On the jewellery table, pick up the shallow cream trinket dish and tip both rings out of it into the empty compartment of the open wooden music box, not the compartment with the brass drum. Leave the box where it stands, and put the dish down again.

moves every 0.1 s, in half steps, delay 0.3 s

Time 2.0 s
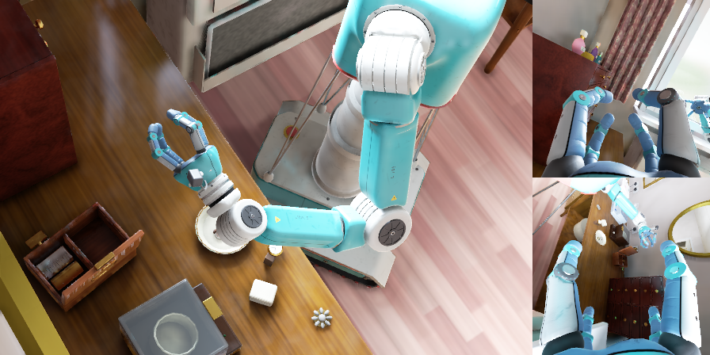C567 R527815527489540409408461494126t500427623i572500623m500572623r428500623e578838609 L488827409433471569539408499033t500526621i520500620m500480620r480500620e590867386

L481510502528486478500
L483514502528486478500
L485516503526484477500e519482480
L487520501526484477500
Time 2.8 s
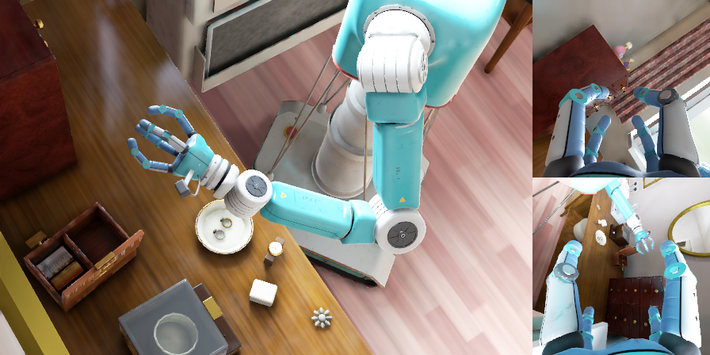C567 R527815527489540409408461494126t500427623i572500623m500572623r428500623e578838609 L480834410412474539511407465049t500531623i531500623m500469623r469500623e597864385

L498532501524480477500
L499534504522480476500
L501538504522478476500
L505540505522478476500
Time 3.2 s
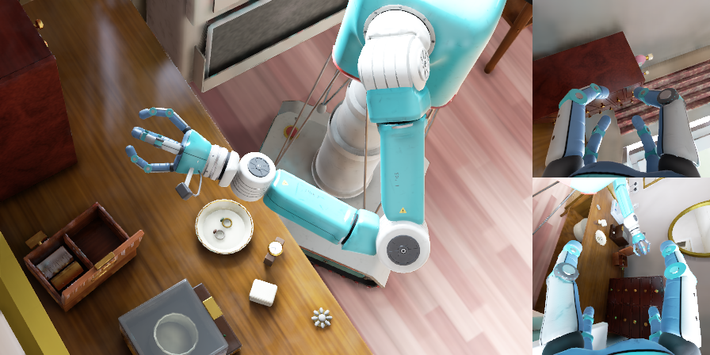C567 R527815527489540409408461494126t500427623i572500623m500572623r428500623e578838609 L478840410404484524501414449049t500531623i531500623m500469623r469500623e596853372

L509542506522478476500
L512544509520478476500
L516546510520476476500
L520546511518476477500
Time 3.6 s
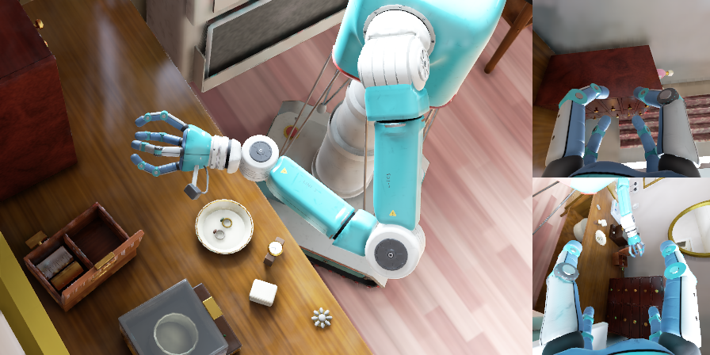C567 R527815527489540409408461494126t500427623i572500623m500572623r428500623e578838609 L478850411400499507496424435049t500531623i532500623m500469623r469500623e592848367

L524546510518474477500
L528548511518474477500
L532548512518474477500
L536550513518474477500
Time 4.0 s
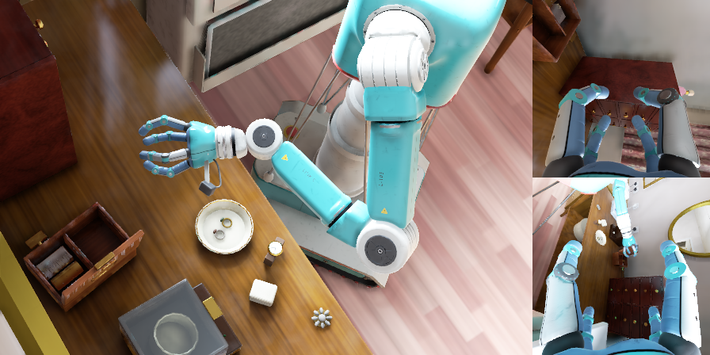C567 R527815527489540409408461494126t500427623i572500623m500572623r428500623e578838609 L482861413402517490496435424049t500531623i532500623m500469623r469500623e590853371

L540550512515474479500
L545548510513474478500
L549548509514472477500
L551548510514472477500
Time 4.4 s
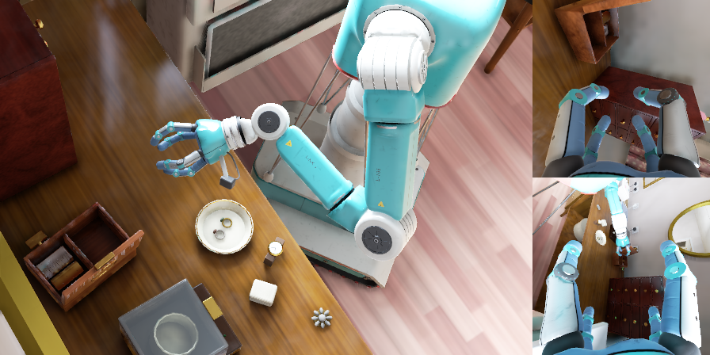C567 R527815527489540409408461494126t500427623i572500623m500572623r428500623e578838609 L489872415410535475502446416049t500531623i532500623m500469623r469500623e591862380

L555546509513472478500
L558544505511472478500
L563544504510474476500
L566542501510474476500
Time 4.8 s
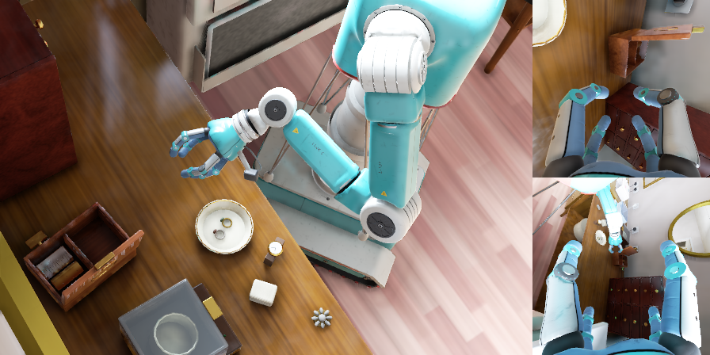C567 R527815527489540409408461494126t500427623i572500623m500572623r428500623e578838609 L500884417424553463511454412049t500531623i532500623m500469623r469500623e596869392

L570540498510472476500
L573536496508472475500
L569532496505476477500
L561526494505480481500
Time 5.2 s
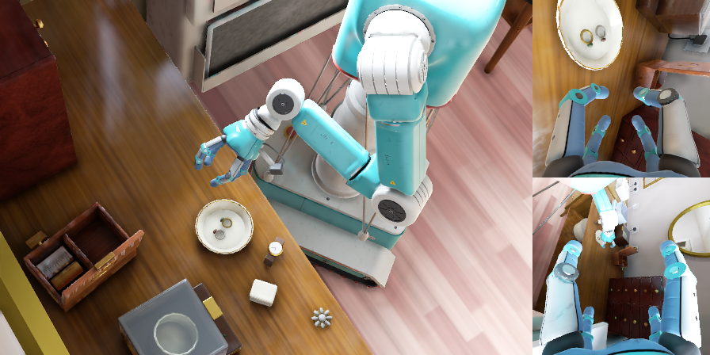C567 R527815527489540409408461493126t500427623i572500623m500572623r428500623e578838609 L515894418443568454522458412049t500531623i532500623m500469623r469500623e603872402

L549518493506484485500
L537512492503488488500
L522508495502494492500
L509502496501498496500
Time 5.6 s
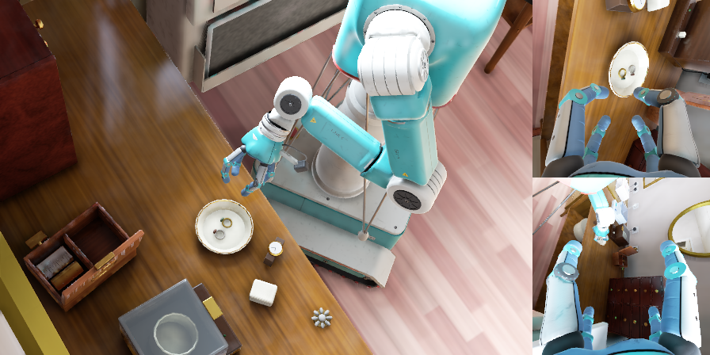C567 R527815527489540409408461494126t500427623i572500623m500572623r428500623e578838609 L529901416463578449530458414049t500531623i532500623m500469623r469500623e610872408

hold
hold
hold
hold
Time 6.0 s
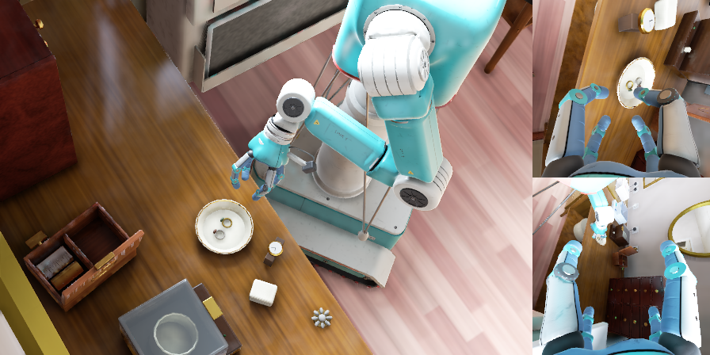C567 R527815527489540409408461494126t500427623i572500623m500572623r428500623e578838609 L533902415469580449531458415049t500531623i532500623m500469623r469500623e613871410

hold
L500496500
hold
hold
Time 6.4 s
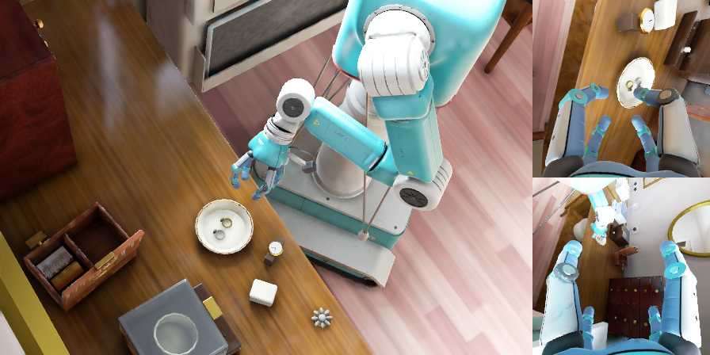C567 R527815527489540409408461494126t500427623i572500623m500572623r428500623e578838609 L533902415469580449531458415049t500531623i532500623m500469623r469500623e613871410

L500500498i499500500m500501500r501500500
L497512495t500496500i495500500m500505500r505500500
L494524490
L493532486t500496500i495500500m500505500r505500500
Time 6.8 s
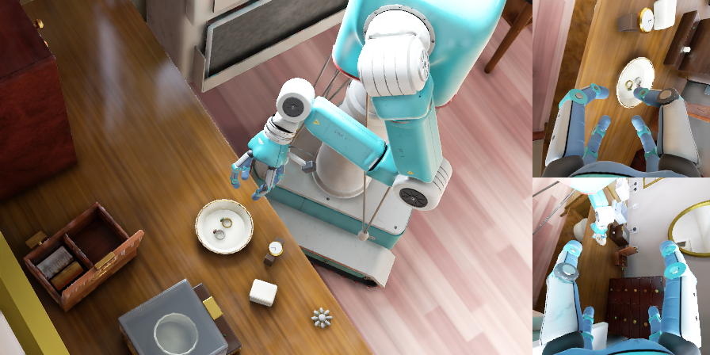C567 R527815527489540409408461494126t500427623i572500623m500572623r428500623e578838609 L533902415469580449531458415049t500531623i531500623m500469623r469500623e613871410

L492536484t500496500i495500500m500505500r505500500
L491534486t500496500i495500500m500505500r505500500
L491528486t500496500i495500500m500505500r505500500
L493520488t500496500i495500500m500505500r505500500
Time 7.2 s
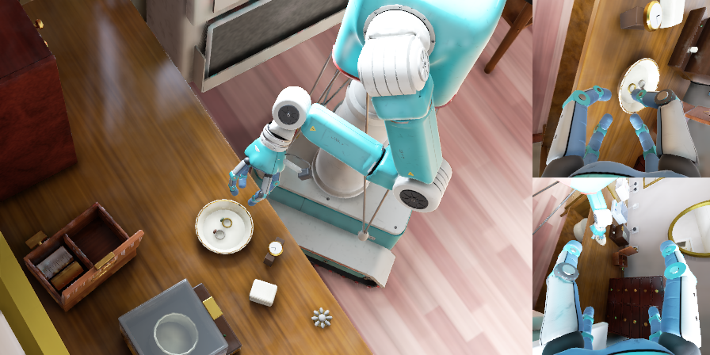C567 R527815527489540409408461494126t500427623i572500623m500572623r428500623e578838609 L532908413469580448531457415041t500527623i527500623m500473623r473500623e613871409

L494514490t500496500i495500500m500505500r505500500
L496510493t500496500i495500500m500505500r505500500
L497506493t500496500i495500500m500505500r505500500
L499502496t500496500i495500500m500505500r505500500
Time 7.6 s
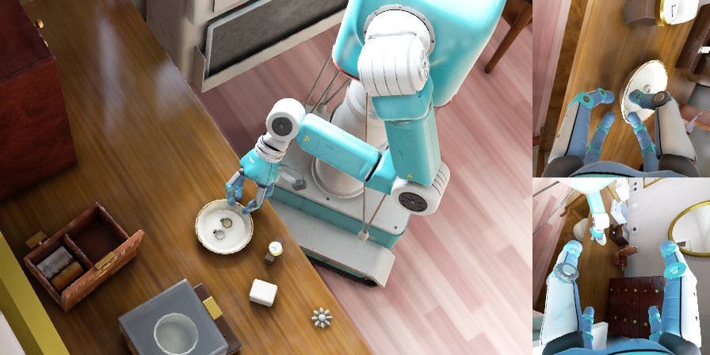C567 R527815527489540409408461494126t500427623i572500623m500572623r428500623e578838609 L530914410469580449531457415030t500523623i521500623m500479623r479500623e612870407

L501502496t500496500i495500500m500505500r505500500
L500500498t500496500i495500500m500505500r505500500
Lt500496501i495500500m500505500r506500500
Lt500496501i494500500m500506500r506500500
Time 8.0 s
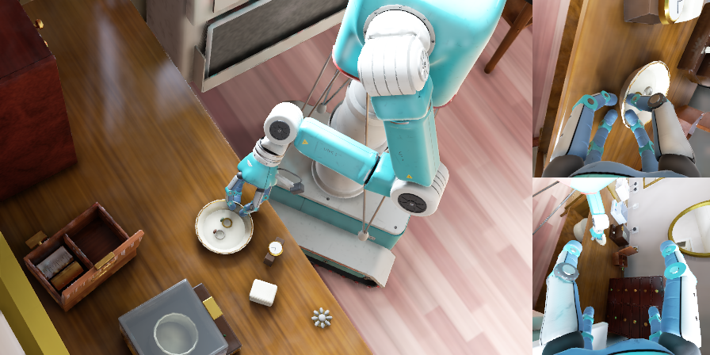C567 R527815527489540409408461494126t500427623i572500623m500572623r428500623e578838609 L529916409469580449531458415020t500518623i516500623m500484623r484500623e611870407

Lt500495500i494500500m500506500r506500500
Lt500494499i494500499m500501499r506500499
L500494500t500499499i496500499r507500499
L498488501t500495497i493500496m500508496r508500496
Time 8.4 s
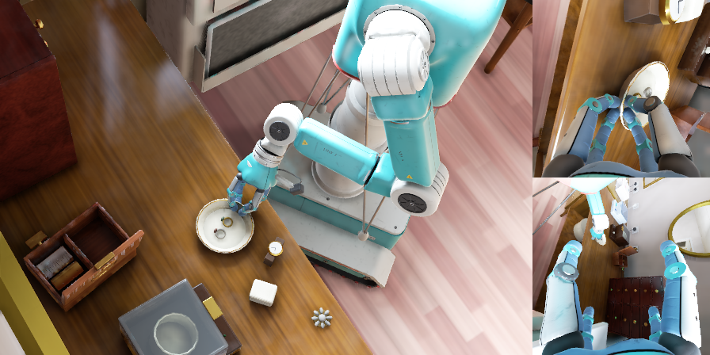C567 R527815527489540409408461494126t500427623i572500623m500572623r428500623e578838609 L529916409469580449531457415012t500514624i511500624m500489624r489500624e611870406

L491476504t500489493i483500489m500520489r517500489
L486468505t500482489i474500481m500528482r525500481
L475456509503500505500t500481488i472500479m500529480r527500479
L462446514504502507500
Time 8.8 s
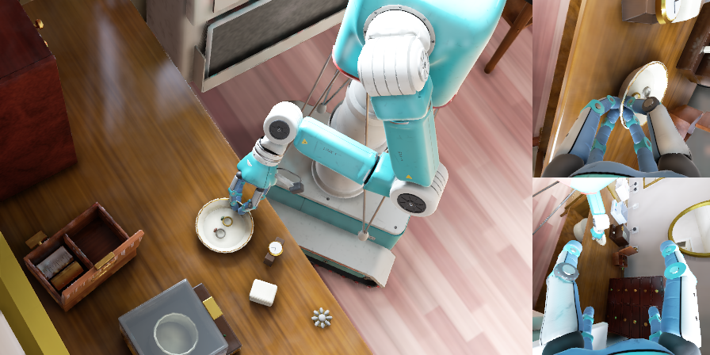C567 R527815527489540409408461494126t500427623i572500623m500572623r428500623e578838609 L529914409469580449531458415009t500512623i509500624m500489623r492500624e611871406

L443440515508504510500t500485490i473500480r525500481
L428440516509504512500r524500482
L419446514511504515500
L413450512511504515500
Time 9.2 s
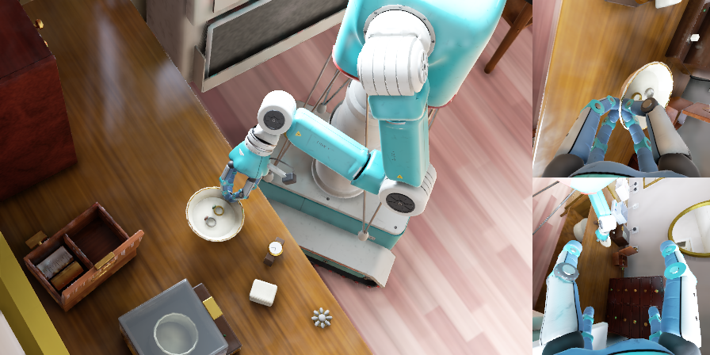C567 R527815527489540409408461494126t500427623i572500623m500572623r428500623e578838609 L522905412466580451532461414004t500508622i508500623m500491623r494500622e606873407

L410456508511504515500
L409460503511502515500
L408464497511500515500
L407464493511500515500t500486491i473499480m501528480r524499482
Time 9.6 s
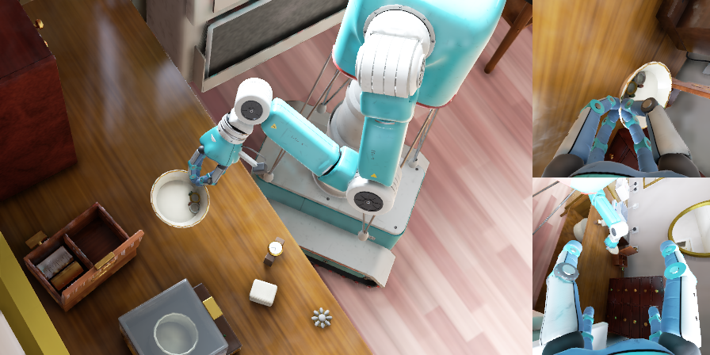C567 R527815527489540409408461494126t500427623i572500623m500572623r428500623e578838609 L504894415456580459533472410004t500508621i508500623m500491623r494500622e591877409

L407468486511500515500i473499479m501528479r524499482
L406472480510500517500i473498479m501528479r524498482e435494505
L407478474512498517500i473498479m502528479r524498482e441492505
L412484473512496517500i473498479m502528479r524498482
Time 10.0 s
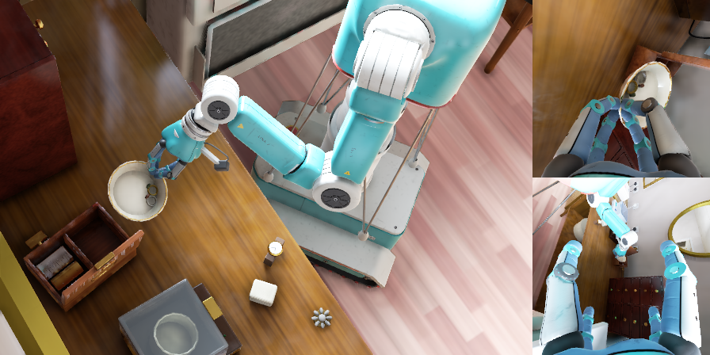C567 R527815527489540409408461494126t500427623i572500623m500572623r428500623e578838609 L483887414448578466534483408004t500508622i508500623m500491623r494500622e574878410

R502496499 L422492472512494517500i473498479m502528479r524498482
L436500475511494515500i472498479m502528479r524498482
L454506479507496512500i472498479m502528479r524498482
L469506484504498509500t501486492i472498479m502528479r524498482
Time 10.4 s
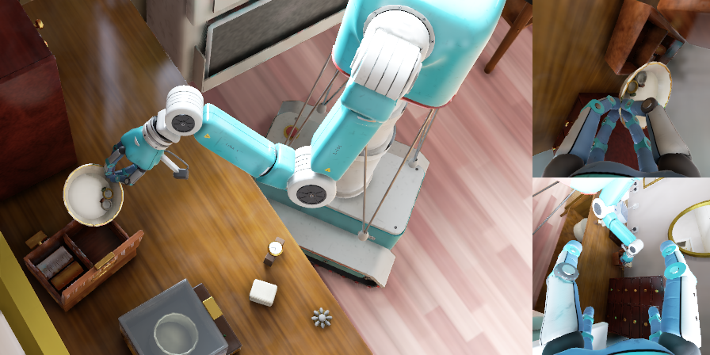C567 R527815527489540409408461494126t500427623i572500623m500572623r428500623e578838609 L463884409439574472538496407004t500508622i508500623m500491623r494500622e560876410

L486502491503498505500t501486492i472498479m502528479r524497482
L497498497t501486492i472497479m502528479r523497483
Li472497479m503529479r523497483
Li472497479m503529479r523497483
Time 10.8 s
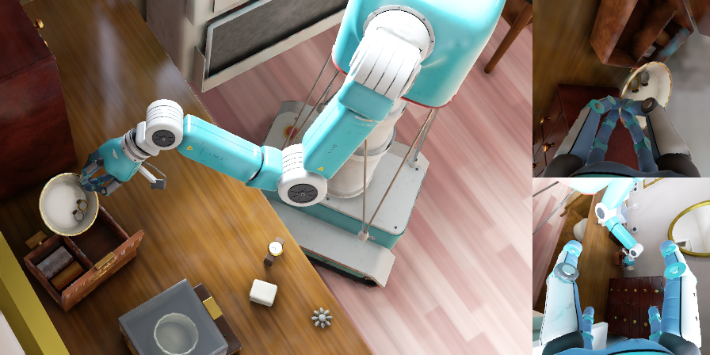C567 R527815527489540409408461494126t500427623i572500623m500572623r428500623e578838609 L453886405435571474540504409004t500508622i508500623m500491623r494500622e555874410

Lt501486492i472497479m503529479r523497483
Lt501487491i472497478m503529478r523497482
Lt501487491i472497478m503529479r523497483
L504496501t501487491i472497478m503529478r523497483
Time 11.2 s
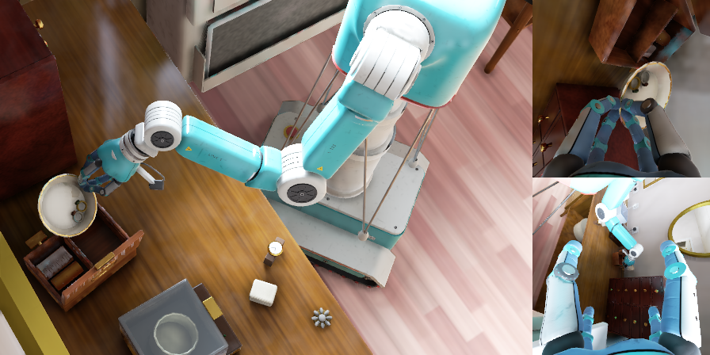C567 R527815527489540409408461494126t500427623i572500623m500572623r428500623e578838609 L453886405435571474541504409004t500508622i508500623m500491623r494500623e554874410

Lt501487492i472497478m503529478r523497483
Lt501487492i472497478m503529478r523497483
Lt501487492i472497478m503529478r523496483
Lt501487492i472497478m503529478r523496483
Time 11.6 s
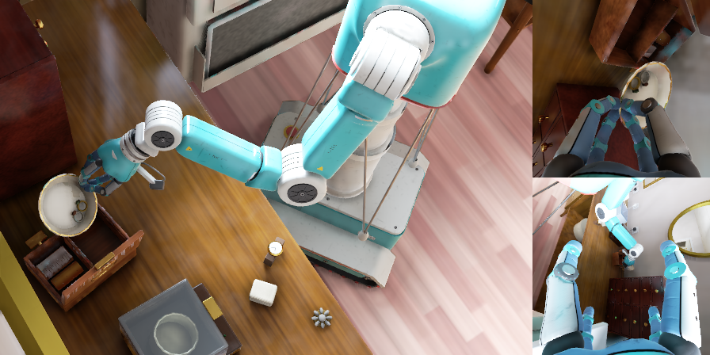C567 R527815527489540409408461494126t500427623i572500623m500572623r428500623e578838609 L453886405435571474541504409004t500508622i508500623m500491623r494500622e555874410

L502496499501500504500t501487492i472497478m503529478r522496484
L505496495506500512500t501487492i472497478m503529478r522496484
L507498489512500519500t501488493i472497478m503529478r522496484
L506500483516498526500t501488493i471496478m503529478r522496484
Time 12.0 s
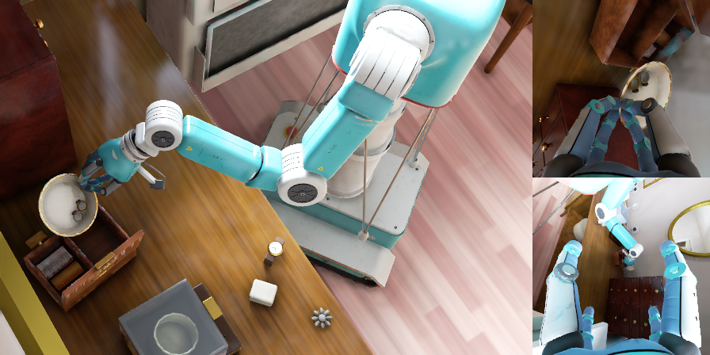C567 R527815527489540409408461494126t500427623i572500623m500572623r428500623e578838609 L453886405434571474541505409004t500508622i508500623m500491623r494500622e555874410

L507504479519496531500t501488492i471496477m503529478r522496484
R502498500 L509508478519496533500t501488492i471496477m503529478r522496484
L510506482519498533500t501488492i471496477m504529477r522496484
L513502487517500535500t501488493i471496477m504529478r522496484
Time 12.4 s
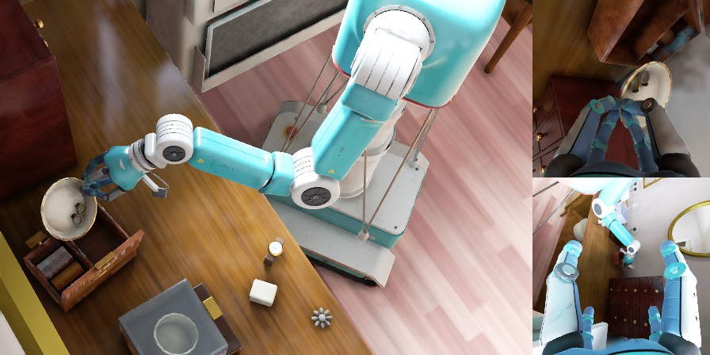C567 R527815527489540409408461493126t500427623i572500623m500572623r428500623e578838609 L454886403424562480540520410004t500508622i508500623m500491623r494500623e561876410

L517498490517500535500t501488493i471496477m504529478r522496485
L518494492517500535500t501488493i471496477m504529478r521496485
L518492492517500535500t501488493i471496477m504529478r521496485
L518494492517500535500t501488493i471496477m504529478r521495485
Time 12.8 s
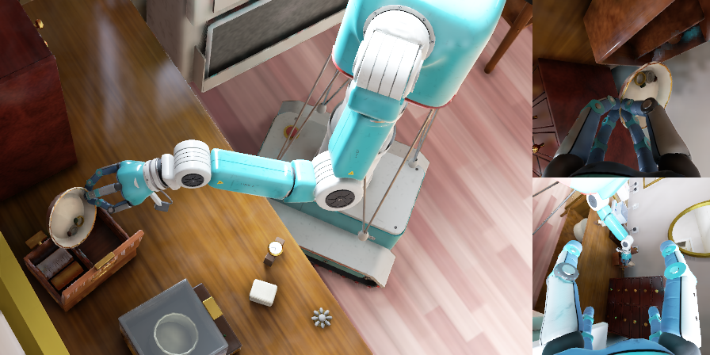C567 R527815527489540409408461493126t500427623i572500623m500572623r428500623e578838609 L456887399411544486534541415004t500508622i508500623m500491623r494500623e572878410

L518496492517500533500t501488494i471496477m504529478r521495485
L518496492517500533500t501489494i471496477m504529478r521495485
L516496492517500533500t501489493i471496476m504529477r521495485
L516498493514500530500t501489493i471496476m504529477r521495485
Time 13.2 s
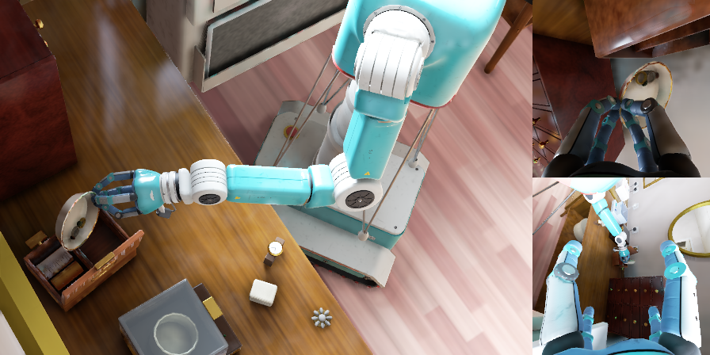C567 R527815527489540409408461494126t500427623i572500623m500572623r428500623e578838609 L459886397403522490521558422004t500508622i508500623m500491623r494500623e582878410

L514498495511500525500t501489493i471496476m504529477r521495485
L510498494508502518500t501489493i471496476m504529477r521495485
L507498496506502512500t501489493i471496476m504529477r521495485
L502498499503500507500t501489493i471496476m504529477r521495485
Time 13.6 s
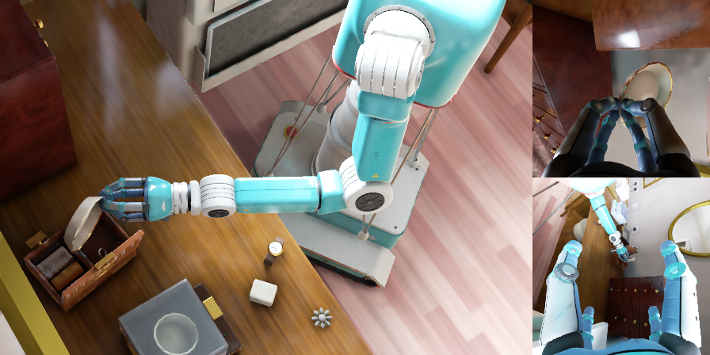C567 R527815527489540409408461494126t500427623i572500623m500572623r428500623e578838609 L463886396400501491507570429004t500508622i508500623m500491623r494500623e587878409

L502496500t501489494i471495476m504529477r520495486
Lt501489494i471495476m504530477r520495486
Lt501490494i471495476m504530477r520495486
Lt502490494i471495476m504530477r520495486
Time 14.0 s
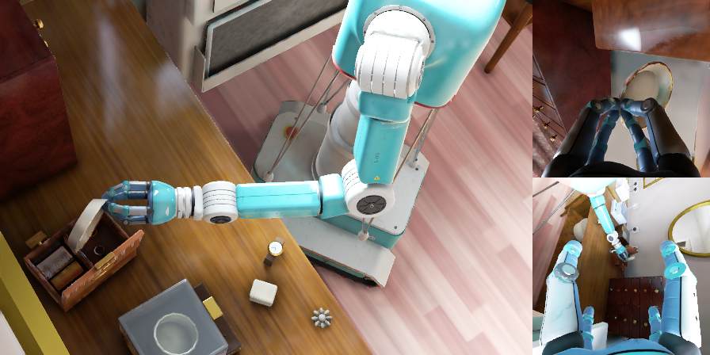C567 R527815527489540409408461494126t500427623i572500623m500572623r428500623e578838609 L464886395401494491501573432004t500508622i508500623m500491623r494500623e588877407

L503492507497500495500t502490494i471495476m504530477r520494486
L506484518493500488500t502490494i471495476m505530477r520494486
L514478528488500481500t502490494i471495476m505530477r520494486
L522472536486502472500t502490494i471495476m505530477r520494486
L528474539483502467500t502490495i471495476m505530477r520494487e521506544
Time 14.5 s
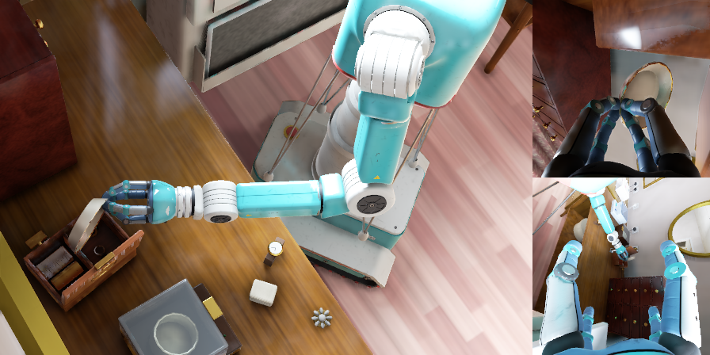C567 R527815527489540409408461494126t500427623i572500623m500572623r428500623e578838609 L464885396400495491502573431004t500508622i508500623m500491623r494500623e588877408

L530478538483502467500t502490495i471495476m505530477r519494487e514506546
L533484536483502467500t502490495i471495476m505530477r519494487e510504537
L536490531481500467500t502490494i471495476m505530477r519494487e509502525
L539496528481500467500t502490494i471495476m505530477r519494487e508500518
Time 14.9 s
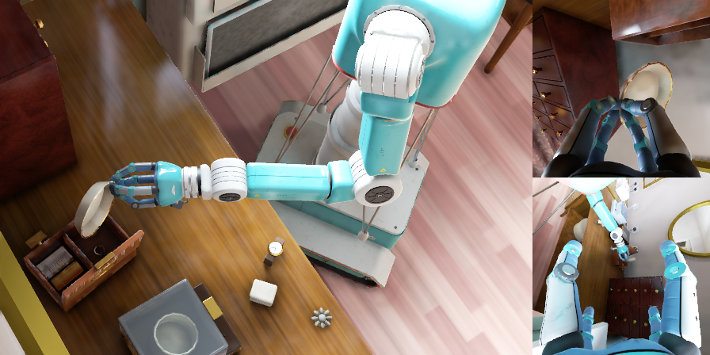C567 R527815527489540409408461493126t500427623i572500623m500572623r428500623e578838609 L468881403401514492515564424004t500508622i508500623m500491623r494500623e592878415

L540500524483502467500t502490494i471495476m505530477r519494487e505500514
L543504520483502467500t502490494i470495475m505530476r519494487
L543508516481502467500t502490494i470495475m505530476r519494487
L546510515481502467500t502491494i470495475m505530476r519494487
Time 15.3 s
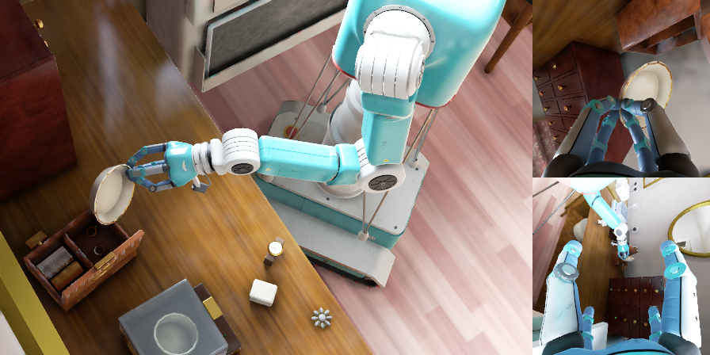C567 R527815527489540409408461494126t500427623i572500623m500572623r428500623e578838609 L476879410408537489529547417004t500508622i508500623m500491623r494500623e594879421

L547512509481502467500t502491494i470495475m505530476r519493487
L550516508481500467500t502491494i470495475m505530476r519493487
L551520504481500467500t502491495i470495475m505530476r519493487
L553522502481502469500t502491495i470494475m505530476r518493487
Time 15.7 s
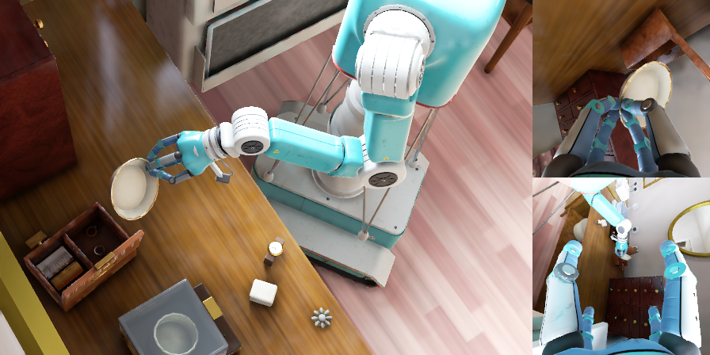C567 R527815527489540409408461494126t500427623i572500623m500572623r428500623e578838609 L485882413419557484537528411004t500508622i508500623m500491623r494500623e595879423

L554522498481502469500t502491495i470494475m505530476r518493487
L554524496481502467500t502491495i470494475m505530476r518493488
L555526494481502467500t502491495i470494475m505530476r518493488
L555530492481502467500t502491495i470494475m505530476r518493488e514496503
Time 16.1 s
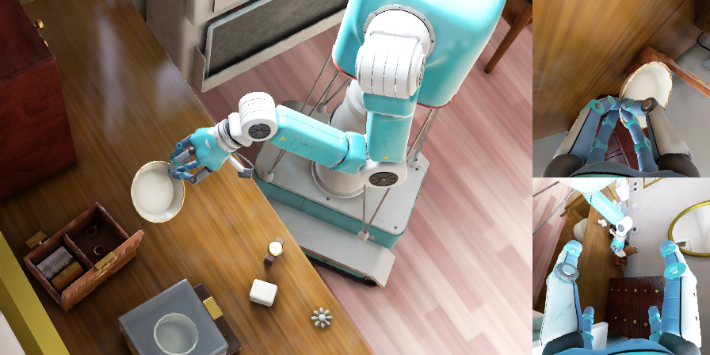C567 R527815527489540409408461494126t500427623i572500623m500572623r428500623e578838609 L497887414435572476540506409004t500509622i508500623m500491623r494500623e597879423

L556532490481500467500t502491495i470494475m505530476r518493488
L556536490481500469500t502491495i470494475m505530476r518493488
L556540488481502469500t502491495i470494475m505530476r518493488
L554544488484502472500t502491496i470494475m506530476r518493489
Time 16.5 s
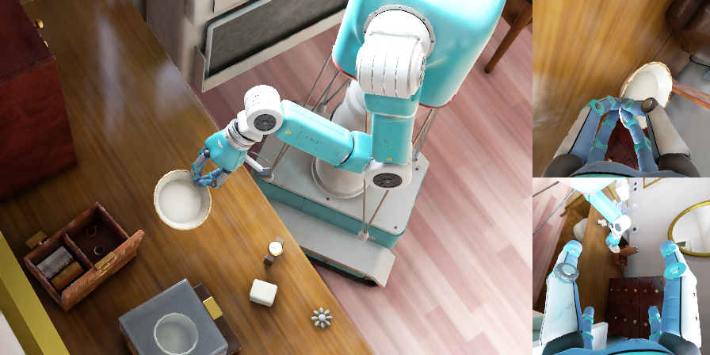C567 R527815527489540409408461494126t500427623i572500623m500572623r428500623e578838609 L509893413454582466537483409004t500509622i508500623m500491623r494500623e599878423

L550546489487502476500t502491496i470494475m506530476r518493489
L543544492491502486500t502491496i470494475m506530476r518493489
L532540495t502491495i470494475m506530476r518493488
L521534499t502491495i470494475m506530476r518492488
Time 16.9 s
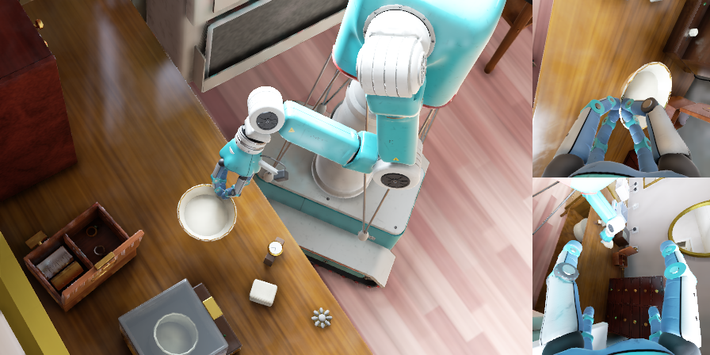C567 R527815527489540409408461494126t500427623i572500623m500572623r428500623e578838609 L521902411473585455530463412004t500509622i508500623m500491623r493500623e604876422

L515526499t502491495i470494475m506530476r518492488
L508518500t502491495i470494475m506530476r518492488
L504512501t502491495i470494475m506530476r517492488
Lt502491495i470494475m506530476r517492488
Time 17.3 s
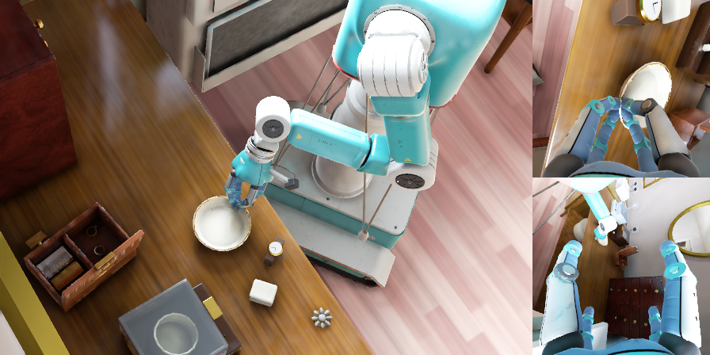C567 R527815527489540409408461494126t500427623i572500623m500572623r428500623e578838609 L528912409478585452527458413004t500509623i508500623m500491623r493500623e610874421

L502500500t502491495i470494475m506530476r517492489
Lt502491495i470494475m506530476r517492489
Lt502491495i470494475m506530476r517492489
Lt502491495i470494475m506530476r517492489
